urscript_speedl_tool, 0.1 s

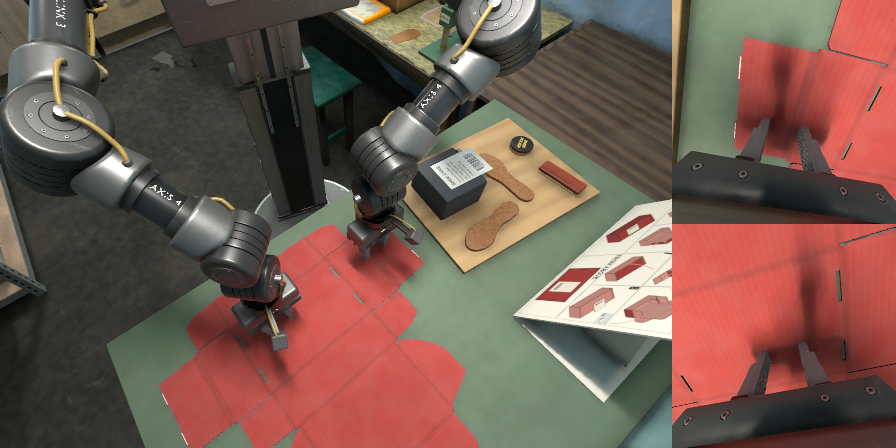R -153 712 230, 0 100 -1, -79 0 -61, 40. L 45 712 388, 0 100 0, -78 0 -62, 40. Base. Camera 727, -4 84 54, 100 5 0

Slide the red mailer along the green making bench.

speedl(in_tool([-0.148, -0.073, -0.001, 0.02, 0.03, 0.33]), a=5) # right
rq_move(162) # right
speedl(in_tool([-0.056, -0.067, -0.001, 0.00, 0.00, 0.34]), a=5) # left
rq_move(162) # left
set_base([0.000, 0.000, 0.00])
